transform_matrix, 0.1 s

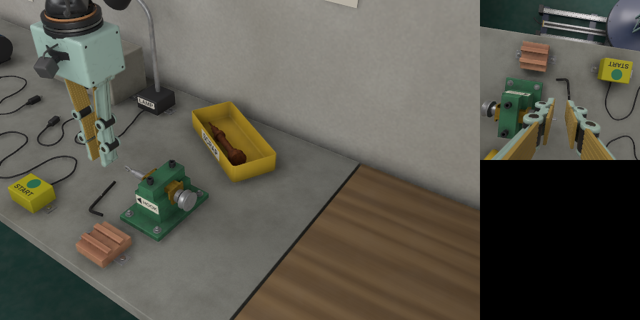R 515 478 929, 1 0 -100, -100 -1 -1, 22. Camera 1135 34 1482, -45 64 -62, 82 58 1
matrix: 0.012 -1.000 0.012 0.515 -1.000 -0.012 0.002 0.478 -0.002 -0.012 -1.000 0.929; gripper: 0.022

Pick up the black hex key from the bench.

matrix: 0.185 -0.983 0.001 0.497 -0.983 -0.185 -0.003 0.475 0.003 0.000 -1.000 0.908
